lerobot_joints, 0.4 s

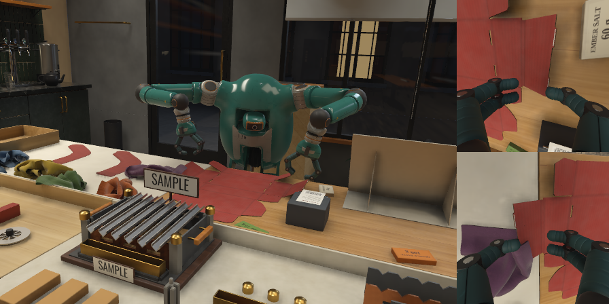R joints 75 83 -48 124 94 -77 -21, 428 -227 81, 4 22 -97, 19 96 23, 38, tips 0 -27 129, 12 28 130, -12 28 130. L joints 105 69 -84 82 111 -75 -69, 573 242 78, -5 -23 -97, 19 95 -24, 38, tips 0 27 129, 12 -28 131, -12 -28 131. Torso joints 402. Base. Camera 1936 220 530, -95 -18 -26, -19 98 4
{"right_j1.pos": 74.6, "right_j2.pos": 83.4, "right_j3.pos": -47.9, "right_j4.pos": 123.6, "right_j5.pos": 94.1, "right_j6.pos": -77.3, "right_j7.pos": -20.8, "right_grip.pos": 30, "right_thumb_x.pos": 0.0, "right_thumb_y.pos": -26.8, "right_thumb_z.pos": 129.0, "right_index_x.pos": 11.5, "right_index_y.pos": 28.1, "right_index_z.pos": 130.4, "right_middle_x.pos": -11.5, "right_middle_y.pos": 28.1, "right_middle_z.pos": 130.4, "left_j1.pos": 105.0, "left_j2.pos": 69.1, "left_j3.pos": -83.5, "left_j4.pos": 81.7, "left_j5.pos": 110.7, "left_j6.pos": -74.8, "left_j7.pos": -68.8, "left_grip.pos": 30, "left_thumb_x.pos": 0.0, "left_thumb_y.pos": 26.9, "left_thumb_z.pos": 129.0, "left_index_x.pos": 11.5, "left_index_y.pos": -27.9, "left_index_z.pos": 130.8, "left_middle_x.pos": -11.5, "left_middle_y.pos": -27.9, "left_middle_z.pos": 130.8, "t1.pos": 402.2, "forward.pos": 0.0, "left.pos": 0.0, "turn_left.pos": 0.0}

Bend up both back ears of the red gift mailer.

{"right_j1.pos": 84.5, "right_j2.pos": 69.6, "right_j3.pos": -53.3, "right_j4.pos": 101.3, "right_j5.pos": 91.0, "right_j6.pos": -84.6, "right_j7.pos": -29.1, "right_grip.pos": 31, "right_thumb_x.pos": 0.0, "right_thumb_y.pos": -28.0, "right_thumb_z.pos": 129.4, "right_index_x.pos": 11.5, "right_index_y.pos": 27.8, "right_index_z.pos": 130.5, "right_middle_x.pos": -11.5, "right_middle_y.pos": 27.8, "right_middle_z.pos": 130.5, "left_j1.pos": 107.9, "left_j2.pos": 56.4, "left_j3.pos": -83.9, "left_j4.pos": 66.9, "left_j5.pos": 108.3, "left_j6.pos": -77.9, "left_j7.pos": -69.6, "left_grip.pos": 32, "left_thumb_x.pos": 0.0, "left_thumb_y.pos": 29.1, "left_thumb_z.pos": 129.9, "left_index_x.pos": 11.5, "left_index_y.pos": -28.1, "left_index_z.pos": 131.0, "left_middle_x.pos": -11.5, "left_middle_y.pos": -28.1, "left_middle_z.pos": 131.0, "t1.pos": 401.3, "forward.pos": -0.1, "left.pos": -0.1, "turn_left.pos": 0.0}
